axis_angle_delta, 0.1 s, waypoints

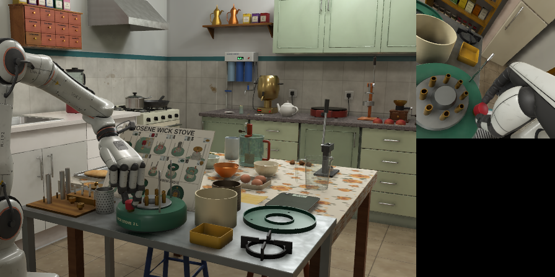R 411 -233 97, 1 -1 -100, -67 -74 0, 12, tips 20 43 176, 22 90 178, 9 64 89, -14 61 79, -31 59 72. Base. Camera -844 -562 483, 99 8 -15, 8 -100 1

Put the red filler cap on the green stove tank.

position: 0.0 0.0 -0.7; rotation: -0.08 0.99 -0.07 0.2; gripper: 0.0; thumb: 0.2 1.1 -0.3; index: 0.2 -1.2 -0.3; middle: 0.0 -0.1 0.0; ring: -0.1 0.0 0.0; little: 0.1 0.0 0.1
base: 0.0 -0.1 0.0
